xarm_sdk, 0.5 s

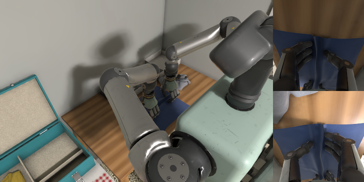R 474 -310 17, -2 0 -100, -100 -2 2, 31, tips 0 -23 142, 23 26 145, 0 26 145, -23 26 146. L 468 -128 17, -2 1 -100, 100 2 -2, 31, tips 0 23 142, 23 -26 146, 0 -26 146, -23 -26 145. Base. Camera -14 406 886, 53 -49 -69, -70 -72 -3
right.set_servo_cartesian([474.1, -310.3, 16.7, 179.1, 0.0, -88.7])
right.set_gripper_position(206)
right.move_thumb(0.0, -22.6, 142.3)
right.move_index(23.0, 25.7, 145.5)
right.move_middle(0.0, 25.7, 145.5)
right.move_ring(-23.0, 25.7, 145.5)
left.set_servo_cartesian([468.0, -127.7, 16.6, -178.9, -0.4, 91.4])
left.set_gripper_position(210)
left.move_thumb(0.0, 22.6, 142.5)
left.move_index(23.0, -25.9, 145.6)
left.move_middle(0.0, -26.3, 145.5)
left.move_ring(-23.0, -26.0, 145.4)
base.move(0.0, 0.0, 0.0)

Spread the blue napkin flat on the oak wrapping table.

right.set_servo_cartesian([474.2, -310.3, 16.2, 178.1, -0.4, -88.7])
right.set_gripper_position(86)
right.move_thumb(0.0, -12.7, 141.4)
right.move_index(23.0, 17.5, 144.9)
right.move_middle(0.0, 17.4, 144.9)
right.move_ring(-23.0, 15.8, 144.8)
left.set_servo_cartesian([468.9, -127.0, 15.3, -178.1, -0.4, 91.4])
left.set_gripper_position(78)
left.move_thumb(0.0, 11.6, 140.7)
left.move_index(23.0, -16.0, 144.4)
left.move_middle(0.0, -16.4, 144.3)
left.move_ring(-23.0, -16.2, 144.2)
base.move(-0.1, 0.0, 0.0)
